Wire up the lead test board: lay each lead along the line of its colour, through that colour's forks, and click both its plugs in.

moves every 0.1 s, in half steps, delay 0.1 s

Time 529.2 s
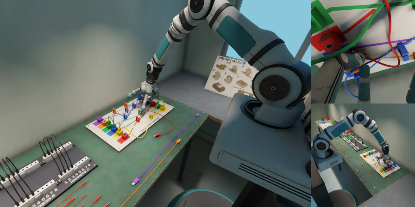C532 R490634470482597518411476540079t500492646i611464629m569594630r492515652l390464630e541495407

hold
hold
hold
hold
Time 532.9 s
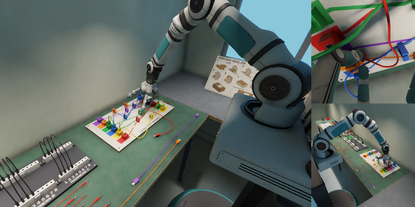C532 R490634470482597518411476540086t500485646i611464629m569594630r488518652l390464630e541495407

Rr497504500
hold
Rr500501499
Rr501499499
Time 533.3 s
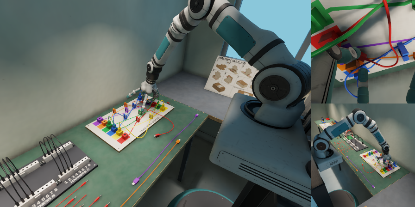C532 R490634470482597518411476540093t500480646i611464629m569594630r484522652l390464630e541495407

Rr501498498
Rr501498498
Rr501498498
R500498498498504500500r502498498
R496498500491518493500r502497498
R492498499481532486500r502498498
R490500499478538484500
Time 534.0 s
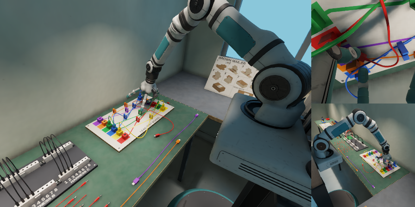C532 R489634470485598516413479546090t500480646i611464629m569594630r487518648l390464630e540496407

R490500499478538484500
R492504499477536488500
R496510502481530490500
R500514500488518495500
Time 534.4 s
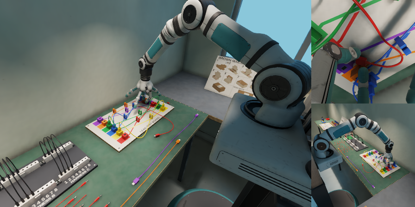C532 R487635470499600501429499570089t500480646i611464629m569594630r488517647l390464630e536505409

R500516500
R502514498
R502512498500500500500
R500506500
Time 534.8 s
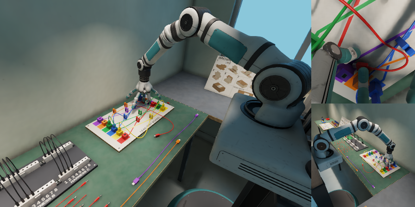C532 R487639470502600495435505576089t500480646i611464629m569594630r488517647l390464630e535511411

Rr499500500
hold
Rr498500500
hold
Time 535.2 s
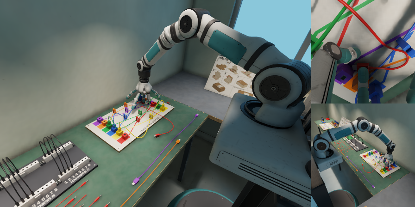C532 R487639470502600495435505576089t500480646i611464629m569594630r488516647l390464630e535512412

R502498502
R502496504r500501501
R502498504
R500502502r501500500
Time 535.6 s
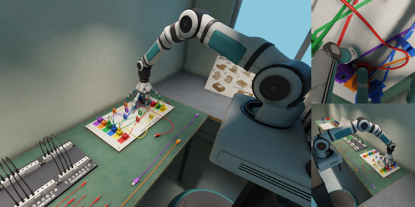C532 R487639471502600495435505576089t500480646i611464629m569594630r487516647l390464630e535512412

R500506500
R502506500r501500499
hold
R502500498r500502501
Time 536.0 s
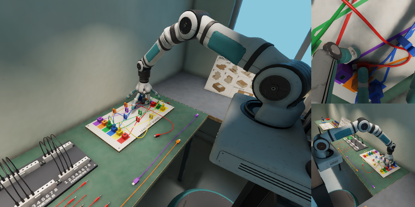C532 R487640471502600495435505576088t500480646i611464629m569594630r489516646l390464630e535513412

Rr499503502
Rr498503503
Rr497503503
Rr496503503
Rr495504503
Rr494505503
Rr494506503
Rr494507502
Rr495507502
Rr496506502
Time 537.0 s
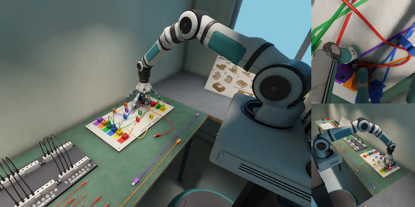C532 R487640471502600496435504576090t500480646i611464629m569594630r487517647l390464630e535513412

Rr498504502
Rr500503502
Rr502500502
R502502496r503498501
R503504492r504497500
R505504488
R506502485r501499499
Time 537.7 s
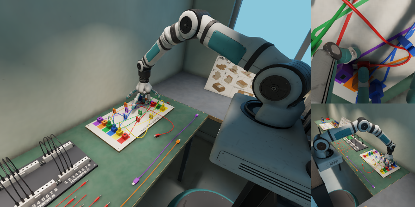C532 R487640471502600496435504576088t500480646i611464629m569594630r489516647l390464630e535513412

R506502483r498501500
R506500485r495503500
R505498486r494503500
R505498490r494504500
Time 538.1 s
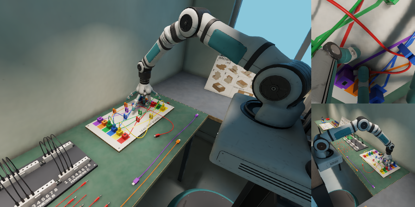C532 R488641468502600495435505576087t500480646i611464629m569594630r490515646l390464630e535511411

Rr497503501
Rr501501501
Rr503499501
hold
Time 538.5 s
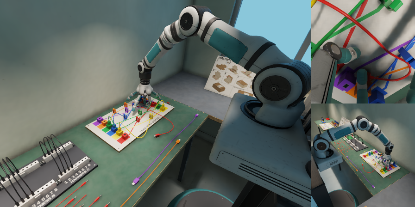C532 R488641467502600495435505576091t500480646i611464629m569594630r485518646l390464630e535510411

hold
hold
hold
R504474502
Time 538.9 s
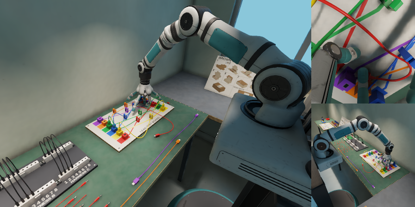C532 R488641467502600495435505576089t500480646i611464629m569594630r488517647l390464630e535510411

R507454507
R512450515
R514460520
R509474513
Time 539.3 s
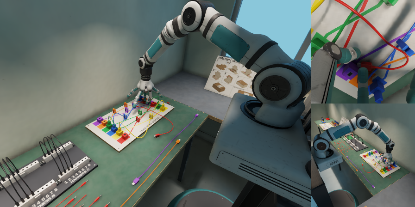C532 R490634468502600496435504576089t500480646i611464629m569594630r488517647l390464630e537505410

R504490504
hold
hold
Rr497504500
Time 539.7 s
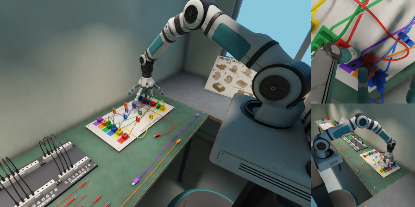C532 R490631470502600495435505576089t500480646i611464629m569594630r488517647l390464630e538504410

hold
Rr497504500
Rr497504499
Rr497504499
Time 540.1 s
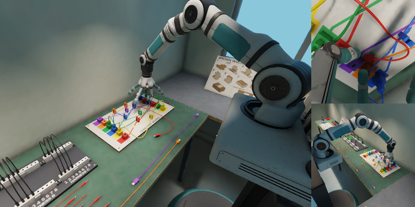C532 R491631470502600495435505576092t500480646i611464629m569594630r485520647l390464630e538504410

Rr497505499
Rr496506500
Rr495507501
Rr495507501
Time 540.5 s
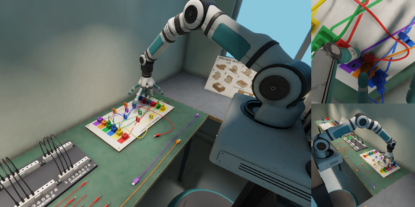C532 R491631470502600495435505576097t500480646i611464629m569594630r481526646l390464630e538504410

Rr495507501
Rr495507501
Rr495507500
Rr495507500
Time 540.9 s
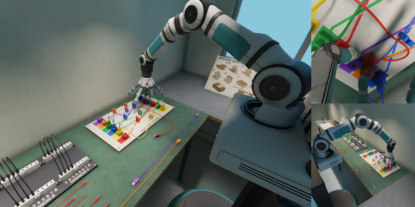C532 R491631470502600495435505576104t500480646i611464629m569594630r475534647l390464630e538504410

R508506501r495507500
R512512501r496506500
hold
hold
